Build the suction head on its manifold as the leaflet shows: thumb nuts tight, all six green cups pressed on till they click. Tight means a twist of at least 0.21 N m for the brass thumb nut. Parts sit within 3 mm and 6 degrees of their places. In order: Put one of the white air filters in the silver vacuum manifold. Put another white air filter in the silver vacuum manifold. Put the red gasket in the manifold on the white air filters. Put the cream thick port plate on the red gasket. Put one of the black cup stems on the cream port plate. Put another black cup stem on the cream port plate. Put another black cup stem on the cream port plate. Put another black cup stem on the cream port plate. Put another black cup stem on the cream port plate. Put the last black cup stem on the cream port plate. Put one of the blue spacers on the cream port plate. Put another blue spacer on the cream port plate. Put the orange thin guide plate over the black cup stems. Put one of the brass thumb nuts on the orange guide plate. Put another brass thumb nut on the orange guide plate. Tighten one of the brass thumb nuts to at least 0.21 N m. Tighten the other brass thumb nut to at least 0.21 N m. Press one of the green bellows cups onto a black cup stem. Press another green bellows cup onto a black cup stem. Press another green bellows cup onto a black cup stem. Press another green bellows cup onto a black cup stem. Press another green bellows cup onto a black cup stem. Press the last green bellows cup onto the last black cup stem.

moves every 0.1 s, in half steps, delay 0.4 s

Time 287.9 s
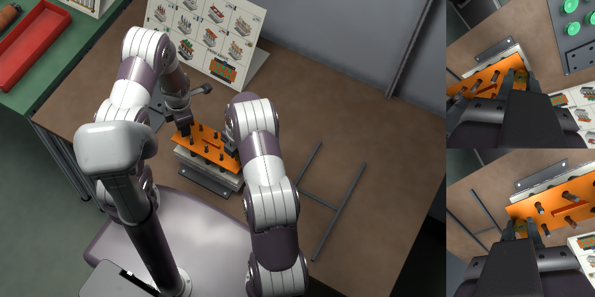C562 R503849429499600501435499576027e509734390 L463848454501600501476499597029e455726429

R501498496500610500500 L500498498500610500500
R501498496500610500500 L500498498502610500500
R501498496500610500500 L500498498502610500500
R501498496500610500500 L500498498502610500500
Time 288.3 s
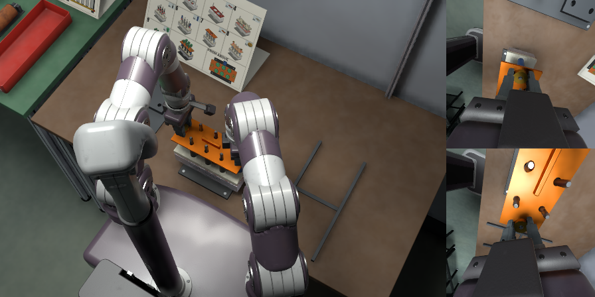C562 R503849429499600501510499599027e509734390 L463848454500600501554499584029e456726429

R499498496500610502500 L500498498500610500500
R499498494500610502500 L500498498502610500500
R499498494500610502500 L500498498502610500500
R499498494500610502500 L500498498502610500500
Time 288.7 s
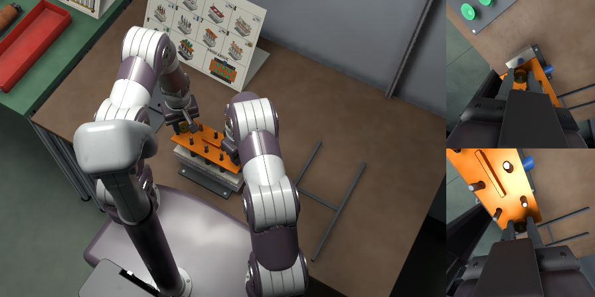C562 R503849430500600501585499552027e509734390 L463848454500600501600499509029e455726429

R499498496500610502500 L500498498502610500500
R497498495500610502500 L502498498502610500500
R497498495500610502500 L502498498502610500500
R497498495500610502500 L502498498502610500500
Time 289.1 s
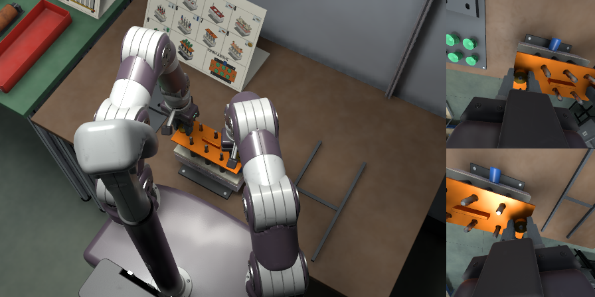C562 R503849430500600501599500484027e509734390 L463848454501600501581500441029e455726429

R497498495502610502500 L502498498502610500500
R497498495502610502500 L502498498502610500500
R497498497502608502500 L502498498502610500500
R497498497502608502500 L503498497502610500500
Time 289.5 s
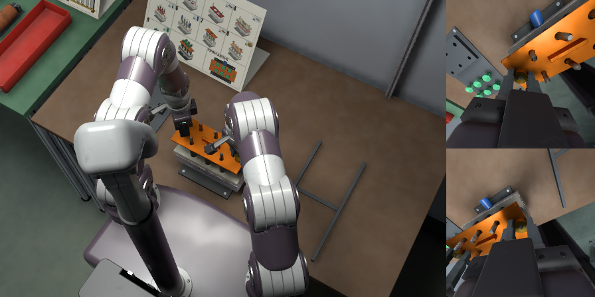C562 R503849430500600501547500412027e509734390 L463848454501600500503500400029e455726430

R497498497502610502500 L501498496502610498500
R497498497502610500500 L501498496502610498500
R497498497502602500500 L501498496500602500500
R496498499502566500500 L501498496500564500500
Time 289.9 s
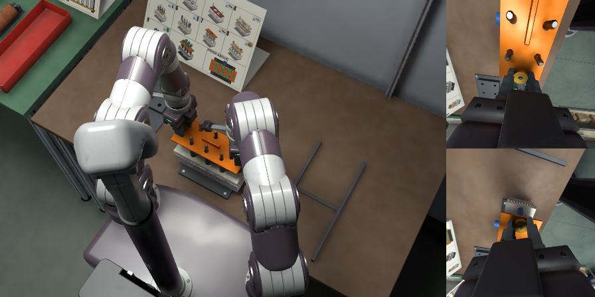C562 R503849429500600501478501402027e509734390 L463849454500600500437500423029e455726429

L501498496500524500500
R498498500
hold
R500498498500500500500
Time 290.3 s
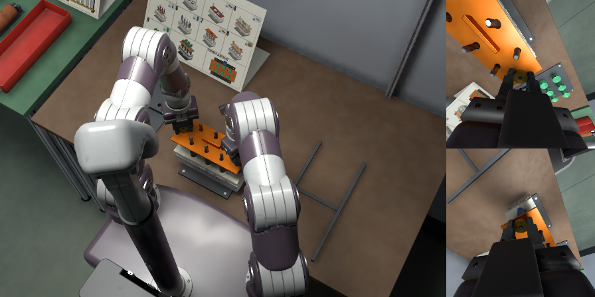C562 R503849429500600501415500447027e509734390 L463849454500600501400500491029e455726429

hold
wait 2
R498498498502452500514 L501498496500454500514
R498498500502406500513 L501498496500408498511
R498500498500388500500 L501498496500388498500
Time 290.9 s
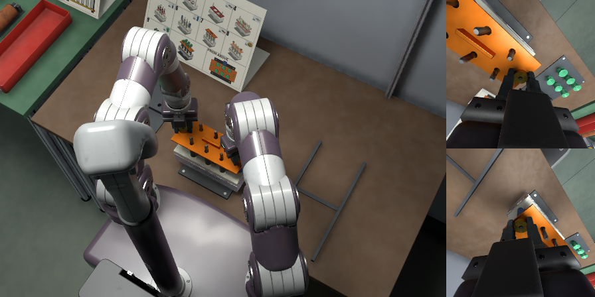C562 R503849429500600500410500457027e509734390 L463849454500600501400500501029e456726429

R500498498500388500500 L500498498500388500500
R500498498500388500500 L500498498500388500500
R501498496500388500500 L500498498500388500500
R501498496500388500500 L500498498500388500500
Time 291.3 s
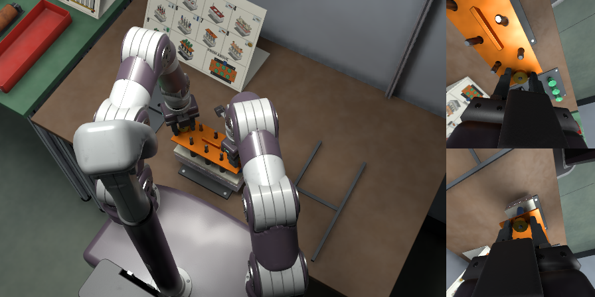C562 R503849430500600501437501423040e509734390 L463849454501600501409501459040e455726429

R500498498500388500500 L501498496498388500500
R500498498500390500500 L501498496500388500500
R501498496500390500500 L500498498500388500500
R501498496500388500500 L502498498500388500500
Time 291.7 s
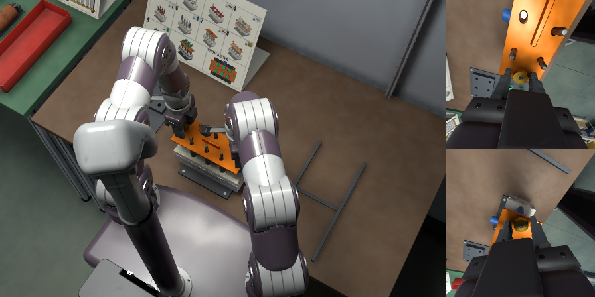C562 R503849429500600501515501401040e509734390 L463849454500600501468501405040e455726429

R500498498500388500500 L500498498500388498500
R500498498502388500500 L501498496500390498500
R501498496502396500500 L501498496500396500500
R501498496500434500500 L501498496500434500500
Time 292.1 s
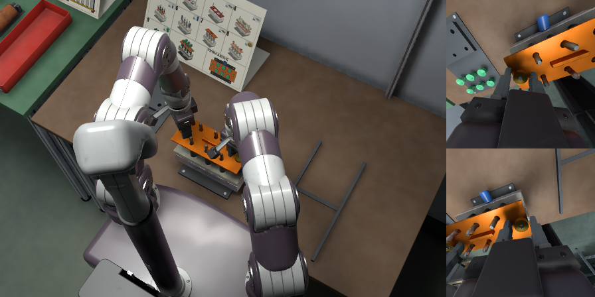C562 R503849429500600501582501443040e509734390 L463849454500600501549501413040e456726430

R501498496500476500500 L500498498500476500500
hold
hold
R500500498500542500460 L501498496500542500460
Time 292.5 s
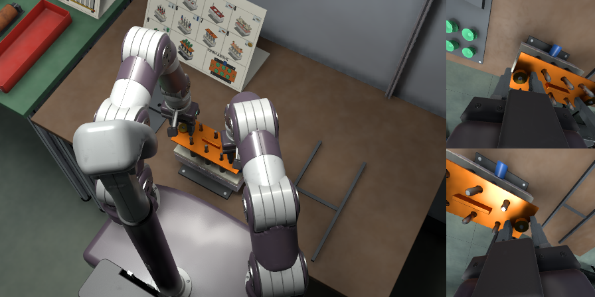C562 R503849429499600501598501520040e509734390 L463849454500600501596500474040e456726430

R500500498500582500500 L501498496500582500500
R500498498500596500500 L501498496500598500500
R498498498500598500500 L500498498500598500500
R498498498500600500500 L500498498500598500500
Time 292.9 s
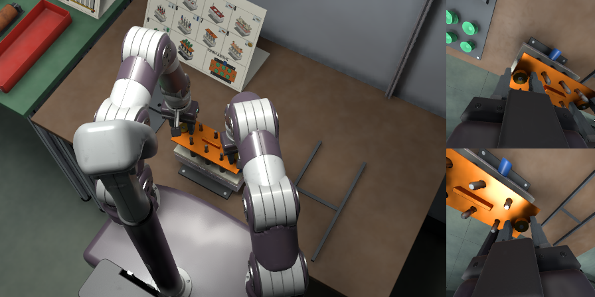C562 R503849430499600501599501510035e509734390 L463849454500600501593500464035e456726430

R498498498500600500500 L500498498502598500500
R498498498500600502500 L500498498502600500500
R497498497500600502500 L500498498502600500500
R497498497500600500500 L500498498502598500500
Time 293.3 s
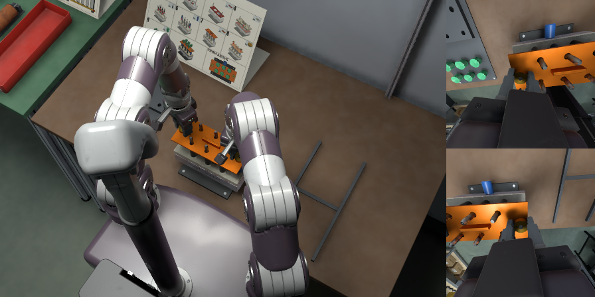C562 R503849430500600501586501450029e509734390 L463849454500600501555500416028e456726430

R497498497500594500500 L500498498502594500500
R498498498500572500500 L500498498500572500500
R500498498500548500500 L500498498500546500500
R502498498502536500500 L500498498502534500500
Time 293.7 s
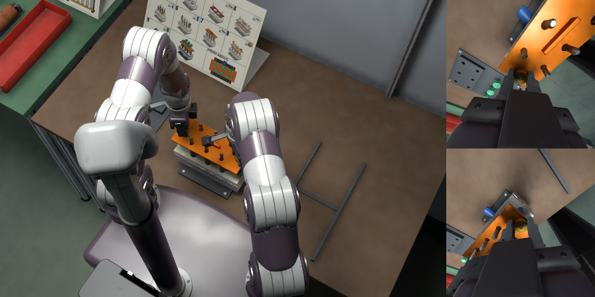C562 R503849429500600501531501405029e509734390 L463849454500600501484501401028e456727430

R502498498502532500500 L500498498502534500500
R501498496500488500500 L500498498500488500500
hold
hold
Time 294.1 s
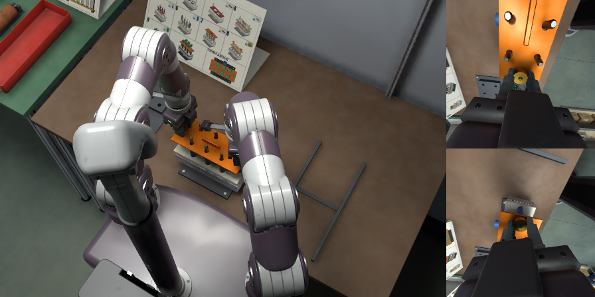C562 R503849429500600501483501401027e509734390 L463849454500600501441501419028e456727430

hold
hold
R500498498500536500500 L503498497500532500500
R500498498500566500500 L503498497500560500500
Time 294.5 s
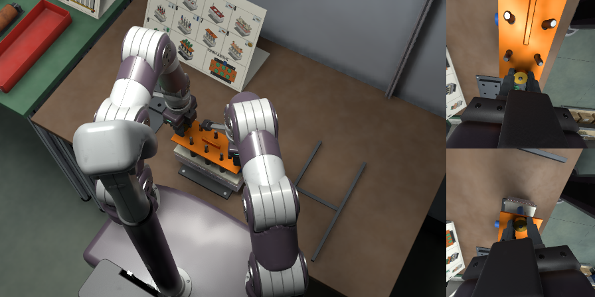C562 R503849429500600501485501401027e509734390 L463849454500600500443501418027e456727430

R501498496500552500500 L503498497500546500500
R501498496500522500500
hold
hold
L501498496500514500500
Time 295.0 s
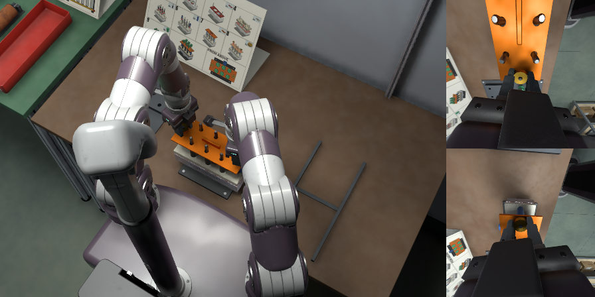C562 R503849430500600501463501407027e509734390 L463849454500600500427501432027e456727430

L501498496500522500500
L501498496500518500500
hold
hold
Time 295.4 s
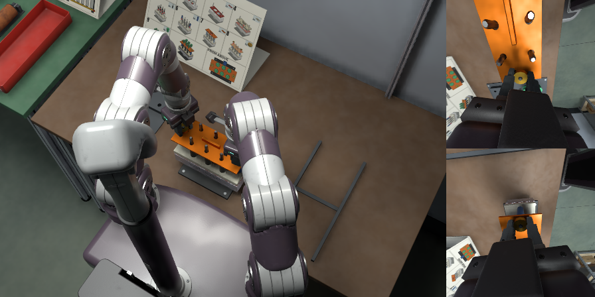C562 R503849430500600501456501410027e509734390 L463849454500600500422500437027e456727430

R501498496500504500519 L503498497500502500517
hold
hold
hold
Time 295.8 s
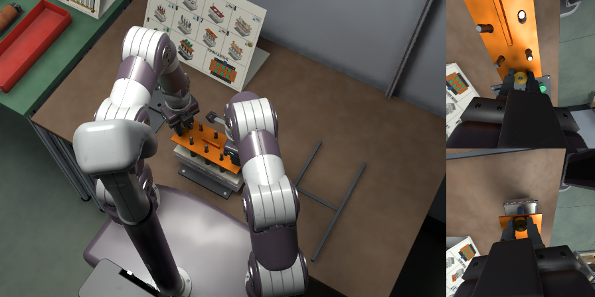C562 R503849430500600501455501411027e509734390 L463849454500600500416500445027e456727430

hold
L498498498
R500496498500498500500 L498494498500496500500
R501486496500484500500 L500468498500468500500
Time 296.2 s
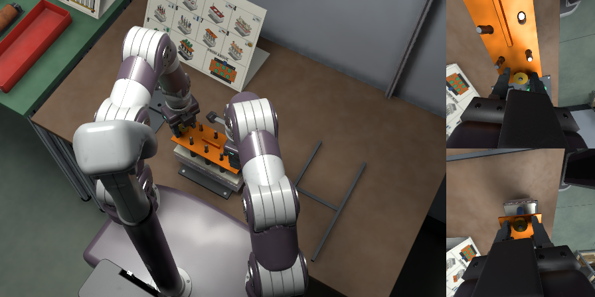C562 R503849429500600501454501411046e509734390 L464849454500600500416500446044e456727430

R501472496500472500500 L496446499500440500500
R501456496500464500500 L467456503500426500500
R504446493500464500500 L434484510500422500500
R526450475500464500500 L414520516500422500500
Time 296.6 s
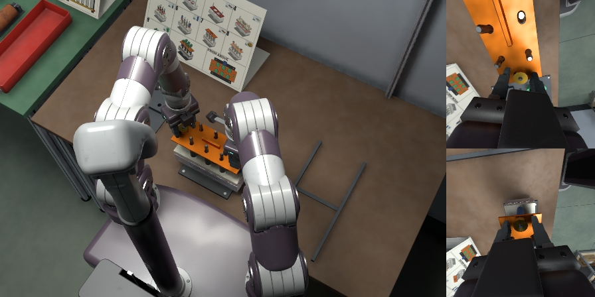C562 R503849430500600501454500411046e509734390 L463849454500600500417500445044e456726430

R551460454500464500500 L410548519500422502500
R571478438498464500500 L414566516498422502500
R582490426498464500500 L421576513500422502500
R587496421498464500500 L424582512500422502500
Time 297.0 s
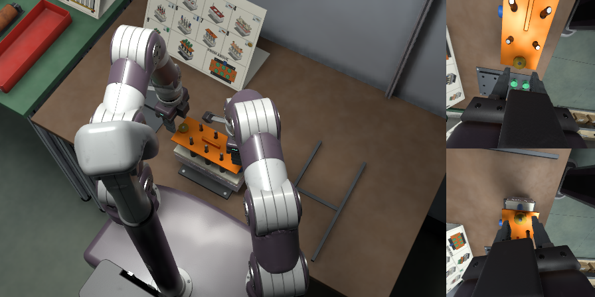C562 R503841429500600501477501403046e509728386 L456841455501600501453501412044e450721427

R587496421498464500500 L424582512502422502500
R585496421498464500500 L426578512502422502500
R583496422498464498500 L432572511502422502500
R585496421498464498500 L447558509502422502500
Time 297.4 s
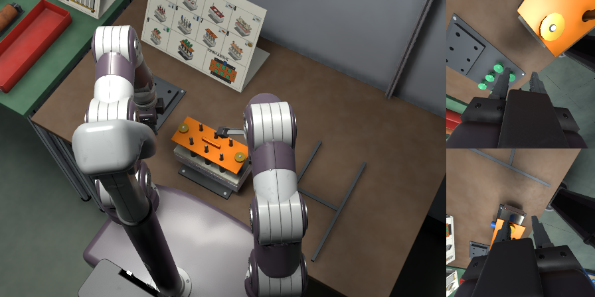C562 R517836418500600501504501400046e518720378 L438854460501600500509500400044e438731436

R587496421498464500500 L462540506502426502500
R587498421498464500500 L479520501500454502500
R587498423498464498500
R587496423498464498500 L500498498502498502500
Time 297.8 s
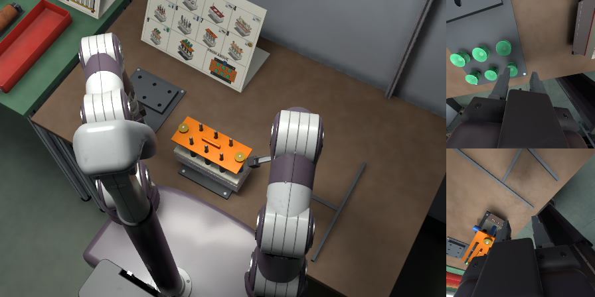C562 R535835402499600501530501405046e528715370 L423871463501600500562499421044e426747443

R585496423498464498500 L500498498
R582496426498464498500
R575496431498464498500
R560498444498464500500
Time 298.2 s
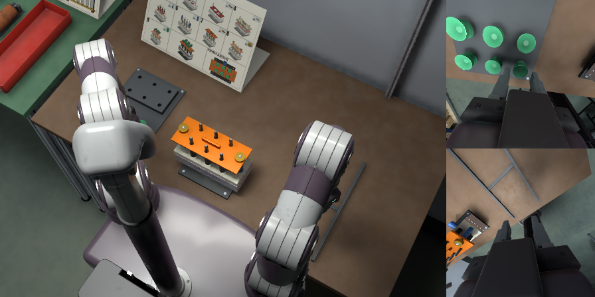C562 R553834386499600501555501416046e539713361 L418877464501600499585499447044e422753444

R544498461498466498500
R523498479497478497500
R508500490
hold
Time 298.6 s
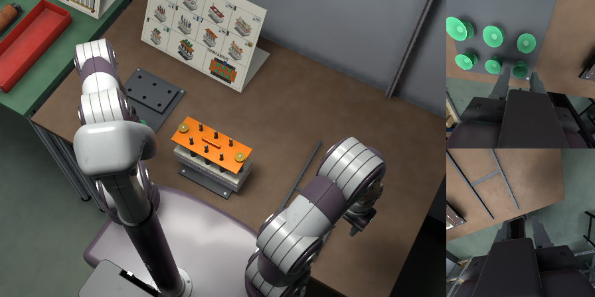C562 R570833371499600501575501434046e549712352 L418877464500600500585500447044e422753444

hold
hold
hold
L500504498
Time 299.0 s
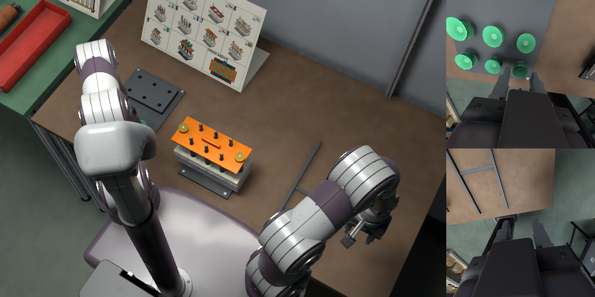C562 R576833366500600500585500447046e552712350 L418877464500600500585500447044e422753444

L500512500
L500524500
L500534498
L500530498
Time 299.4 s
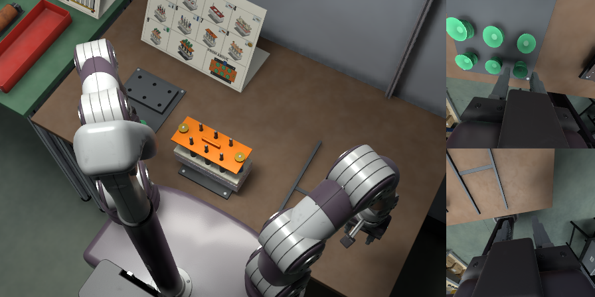C562 R576833366500600499585500447046e552712350 L418877464500600500585500447044e422753444

L498520498
L498508498
hold
L501498496
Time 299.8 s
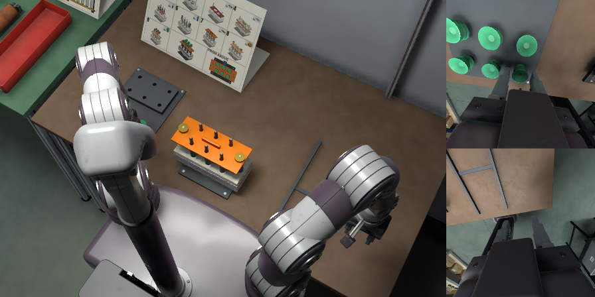C562 R576833366500600499585500447046e552712350 L418882464500600500585500447044e422758446

hold
L500498498500500500460
L500498498500500500460
L500498498500500500469
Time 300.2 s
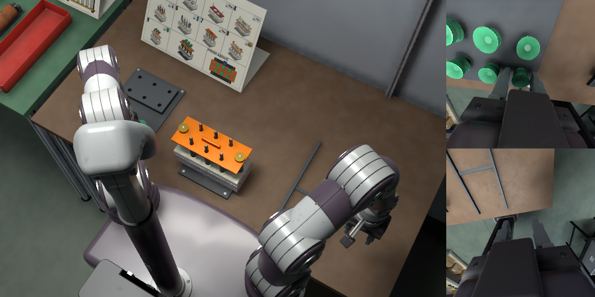C562 R576833366500600499585500447046e552712350 L418885464500600500585500447044e422761446

hold
hold
hold
L498496498
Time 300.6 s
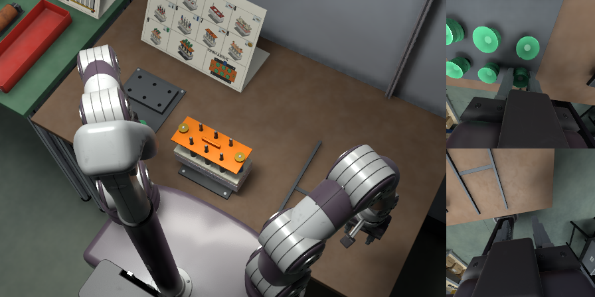C562 R576833366500600499585500447046e552712350 L418885464500600500585500447031e422761446

L498482498
L503466497
L520442492
L538424486
R501498496 L555418482
L566420480
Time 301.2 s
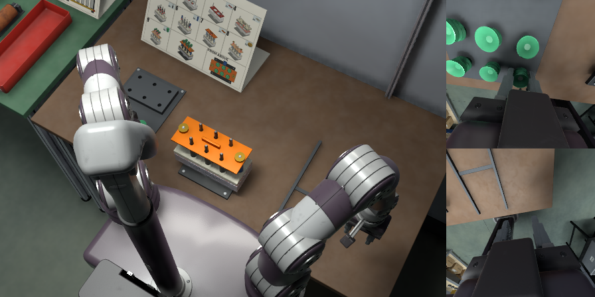C562 R576833366500600499585500447046e552712350 L418883465500600500585500447031e422760446

L570420479
L570422479
L568422478
L570422479
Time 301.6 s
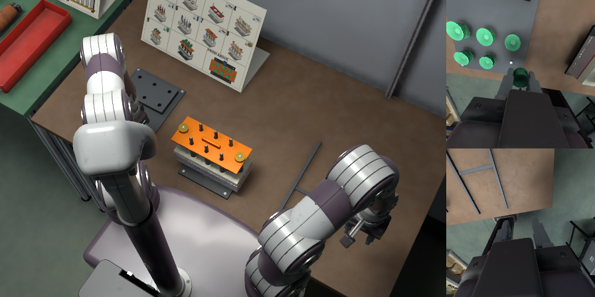C562 R576833366500600499585499447046e552712350 L427867462499600501585501447031e428746443

L571422477
L575426476
L581438475
L590452473
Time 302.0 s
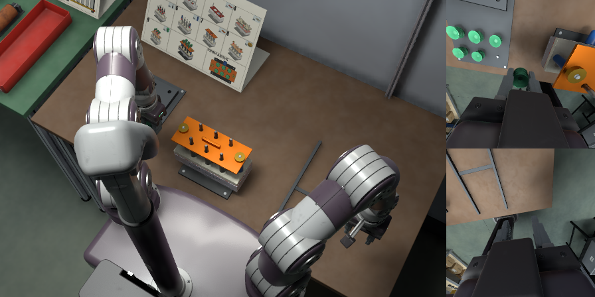C562 R576833366500600499585500447046e552712350 L443849457499600501585501447031e442726432

L596468472
L601482471
L601492469
L601496469
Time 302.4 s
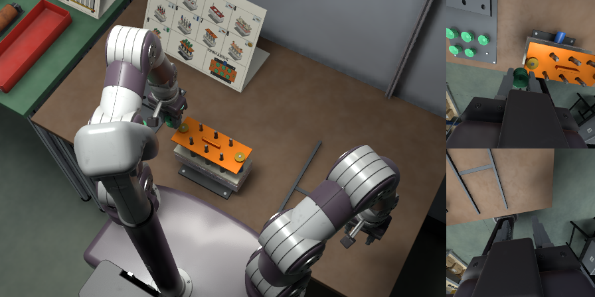C562 R576833366500600499585500447046e552712350 L460836452499600501585501447031e452716422

L599498471
L591500471
L571504477
L551508485
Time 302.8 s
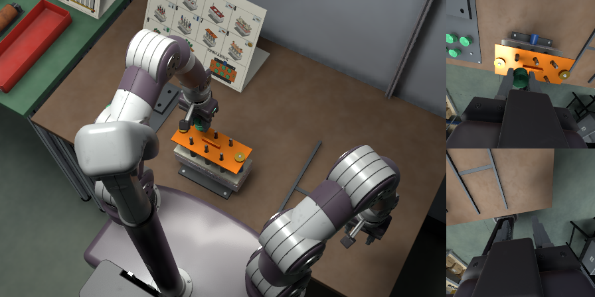C562 R576833366500600499585500447046e552712350 L479833447499600501585501447031e461716418

L526506492
hold
hold
hold
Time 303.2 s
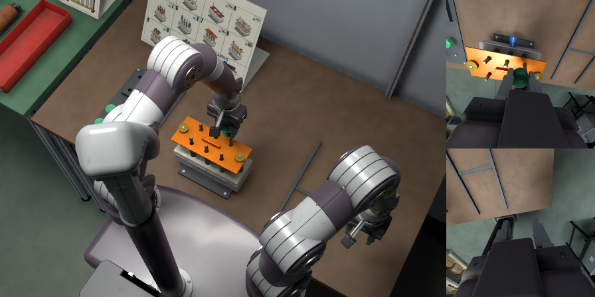C562 R576833366500600499585500447046e552712350 L497834442499600500585501447031e473718414

hold
hold
L496498501
hold
